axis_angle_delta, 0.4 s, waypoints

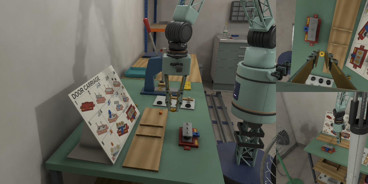R 529 512 903, 1 -1 -100, 100 4 1, 24. Base. Camera 505 1465 1338, 19 -91 -36, -98 -20 -1

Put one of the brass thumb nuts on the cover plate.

position: -5.7 5.5 1.5; rotation: 0.01 0.03 1.00 24.1; gripper: 1.5
base: 0.0 0.0 0.0
